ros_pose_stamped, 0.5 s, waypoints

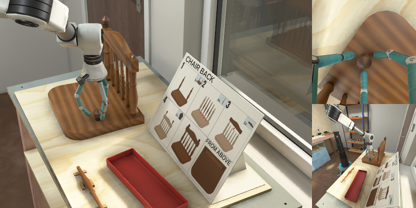R 347 -615 71, 0 -1 -100, 65 76 0, 47, tips 0 -30 199, 26 15 199, -26 15 199. Base. Camera -964 -1198 1018, 81 23 -54, 27 -96 0
pose: {position: {x: 0.3469, y: -0.6153, z: 0.0708}, orientation: {x: 0.348, y: 0.938, z: -0.002, w: 0.003}}
gripper: {position: 0.0468}
thumb: {thumb_x: 0.0000, thumb_y: -0.0298, thumb_z: 0.1988}
index: {index_x: 0.0260, index_y: 0.0153, index_z: 0.1990}
middle: {middle_x: -0.0255, middle_y: 0.0148, middle_z: 0.1990}
base: {forward: 0.0000, left: 0.0000, turn_left: 0.000}

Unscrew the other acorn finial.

pose: {position: {x: 0.3571, y: -0.6094, z: 0.1141}, orientation: {x: 0.425, y: 0.905, z: -0.002, w: 0.002}}
gripper: {position: 0.0475}
thumb: {thumb_x: 0.0000, thumb_y: -0.0303, thumb_z: 0.1992}
index: {index_x: 0.0262, index_y: 0.0154, index_z: 0.1990}
middle: {middle_x: -0.0257, middle_y: 0.0150, middle_z: 0.1989}
base: {forward: 0.0000, left: 0.0001, turn_left: 0.000}
